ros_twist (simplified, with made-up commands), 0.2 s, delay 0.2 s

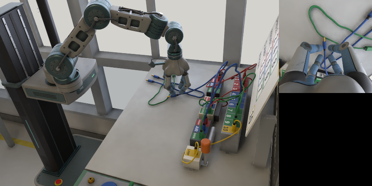R 625 56 904, 0 0 -100, 39 92 0, 29, tips 0 -24 158, 24 0 158, 0 24 157, -24 0 158. Base. Camera 938 -900 1634, -37 72 -59, 92 38 -12

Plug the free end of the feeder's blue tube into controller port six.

twist: {linear: {x: -0.003, y: -0.005, z: -0.001}, angular: {x: 0.14, y: -0.30, z: 0.04}}
gripper: {position: 0.029}
thumb: {thumb_x: 0.000, thumb_y: 0.000, thumb_z: 0.000}
index: {index_x: 0.000, index_y: 0.000, index_z: 0.000}
middle: {middle_x: 0.000, middle_y: 0.000, middle_z: 0.000}
ring: {ring_x: 0.000, ring_y: 0.000, ring_z: 0.000}
cmd_vel: {linear: {x: 0.000, y: 0.000}, angular: {z: 0.00}}
